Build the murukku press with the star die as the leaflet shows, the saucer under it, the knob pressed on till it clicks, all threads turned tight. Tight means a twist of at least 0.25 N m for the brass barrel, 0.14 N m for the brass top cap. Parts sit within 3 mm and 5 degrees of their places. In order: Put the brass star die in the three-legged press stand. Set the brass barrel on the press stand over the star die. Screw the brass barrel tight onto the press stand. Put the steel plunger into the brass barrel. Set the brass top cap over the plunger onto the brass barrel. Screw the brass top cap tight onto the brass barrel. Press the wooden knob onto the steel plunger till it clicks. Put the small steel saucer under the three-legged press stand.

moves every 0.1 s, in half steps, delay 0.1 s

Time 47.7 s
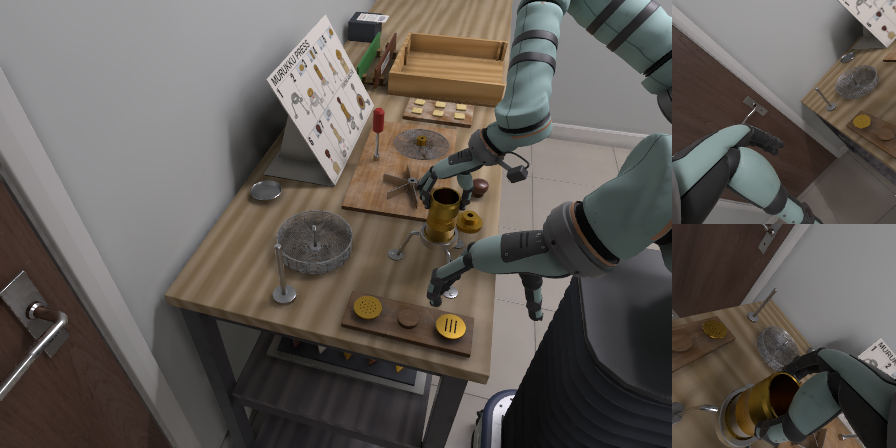C543 R548633407500600500405500532047t512508605i520567606m506568605e597552461 L539594320500600500596500472080t513510603i518411604m503410605e581561242

R502498501500606500500
R504498501500606500500
R504498501501608498500t504520497
R504498501501608498500
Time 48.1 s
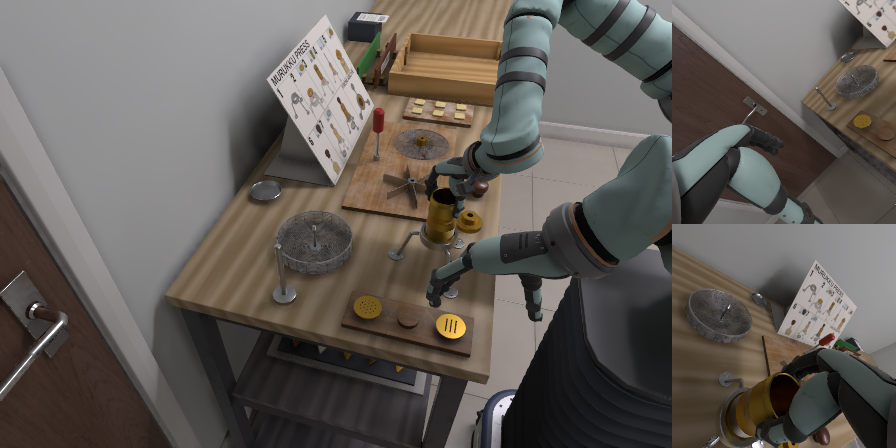C543 R548633407500600499460500591047t511508605i520567606m506568605e587551445 L539594320500600500596500471080t513510603i518411604m503410605e581561242

R504498499501606498500
R504498499500608500500
R504498499500608500500
R502498499500606500500
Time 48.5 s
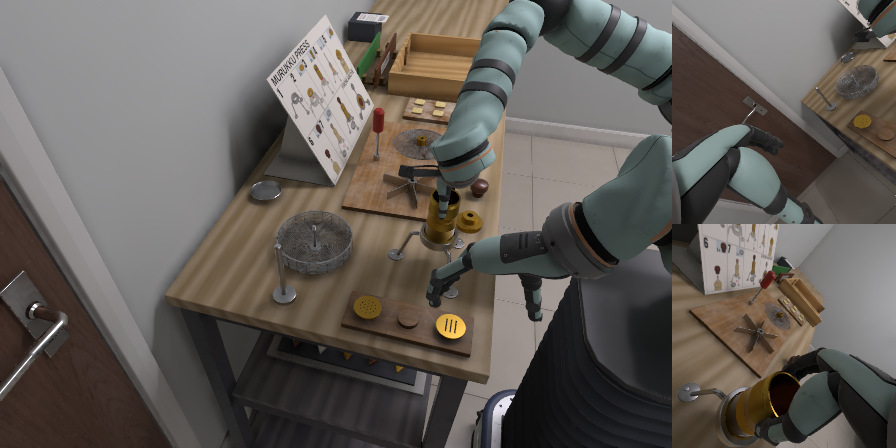C543 R549633407500600500540500591047t513508604i520568606m506568605e581557437 L538594320500600500596500471080t513510603i518411604m503410605e581561242

R502498499498606499500
R502498499498606499500e495558536
R502498501500606500500t501518498
R502498501500606500500
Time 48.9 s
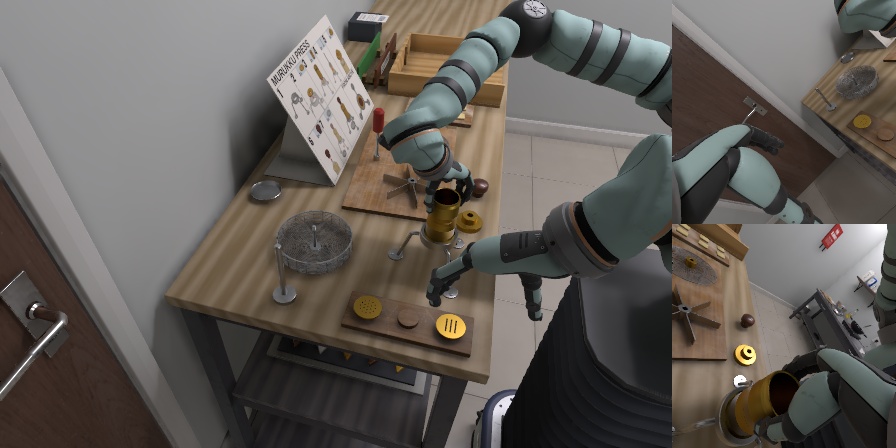C543 R549633407500600500594500533047t514509604i520568606m506568605e579568441 L539594320500600500596500471080t513510603i518411604m503410605e581561242

R502498499499606502500
R502498499499608502500
R502498501500608500500
R502498501498608499500
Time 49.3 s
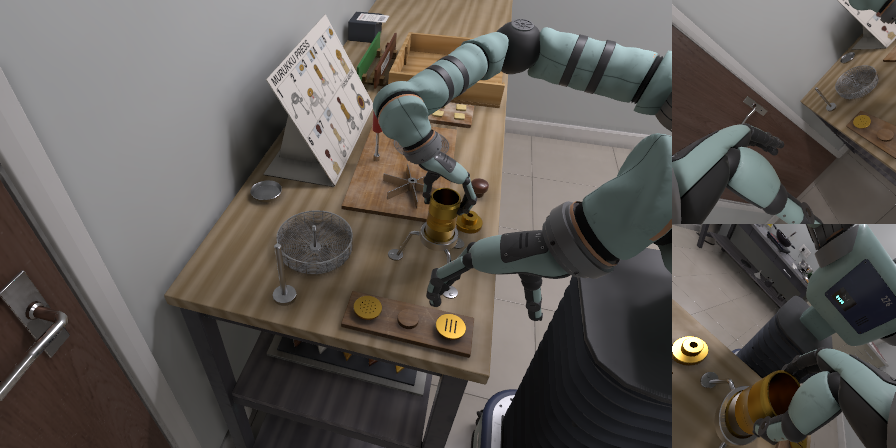C543 R549633407500600500588501453047t515508605i520568606m506568605e583581456 L539594321500600500596500471080t513510603i518411604m503410605e581561242

R500498500500608500500
R500498500500606500500t499519497
R502498501500606500500
R500498500498594499500
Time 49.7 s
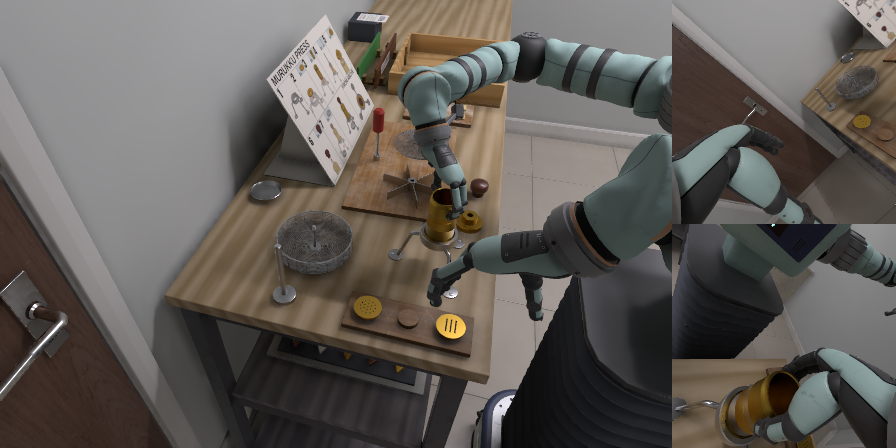C543 R549633407500600501526501403047t514508605i520568606m506568605e595593471 L539594320500600500596500471080t513510603i518411604m503410605e581561242

R500498500498572499500t500518498m500491498
R501496498500544500500t500509500i499495500m500496500
R501496498500518500500t501500500i500501500m499500500
R500498500500490500500t500499500m500501500
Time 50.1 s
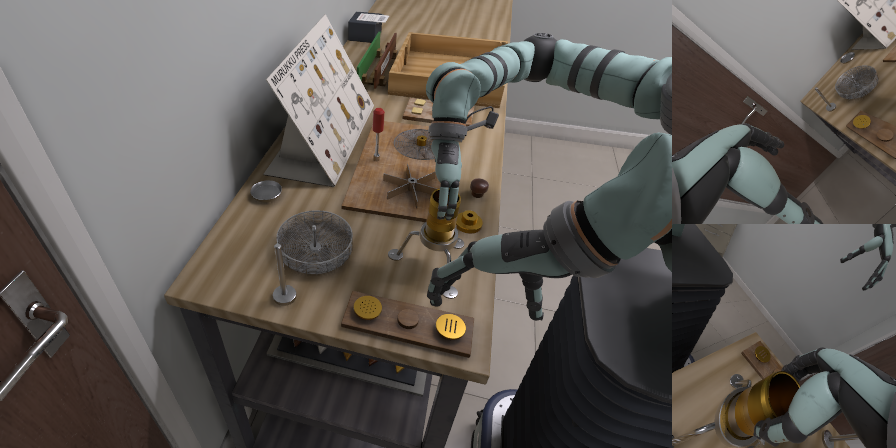C543 R549633407500600500480500402048t513507605i520568606m506568606e604596478 L539594321500600500596500471080t513510603i518411604m503410605e581561242

R502498501500462500500t500499500i500502500m500502500
R504498499500434500500t499499500i500502500m500502500
R504498499500410500500t500497500i500503500m500503500
R502498499500396500500t500495500i500508500m500507500
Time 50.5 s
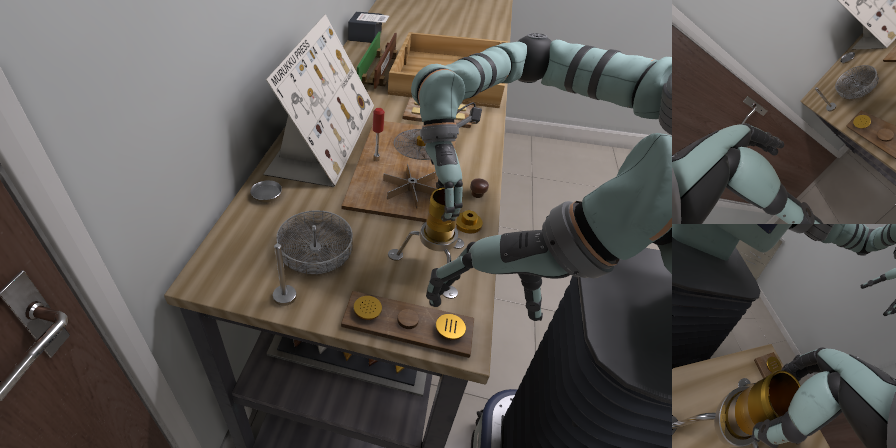C543 R549634407500600500516500401053t513505605i521571606m506571606e600595475 L539594321500600500596500471080t513510603i518411604m503410605e581561242

R502496499499392502500i500506500
R504496499501392502500t499498500
R504496501502392501500
R504496501502394501500
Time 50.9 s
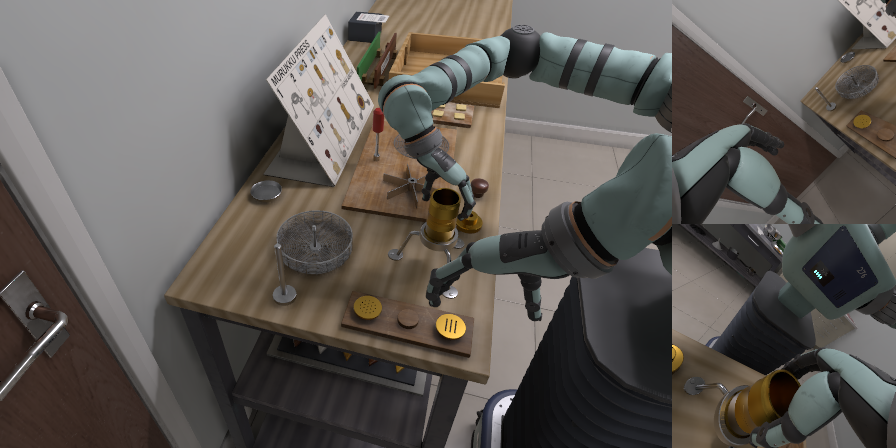C543 R549634407500600499583500445063t513501605i521577606m506577606e587586462 L538594320500600500596500471080t513510603i518411604m503410605e581561242

R504496501502394501500
R503498503502392501500i499500500
R503498503501392502500
R503496503501392502500
